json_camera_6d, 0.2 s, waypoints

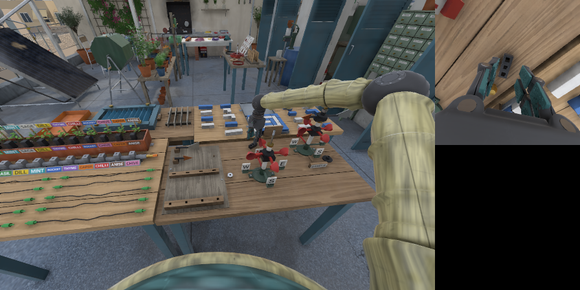R 222 -45 971, 0 75 66, -60 -53 60, 42. Base. Camera 677, 0 -75 -66
{"arm": {"position": [0.222, -0.045, 0.971], "rotation": [-0.802, 0.391, -0.451, -0.597, -0.528, 0.604], "gripper": 0.042}, "base": [0.000, 0.000, 0.000]}

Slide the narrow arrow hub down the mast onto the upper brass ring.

{"arm": {"position": [0.222, -0.044, 0.971], "rotation": [-0.801, 0.394, -0.452, -0.599, -0.530, 0.600], "gripper": 0.042}, "base": [0.000, 0.000, 0.000]}
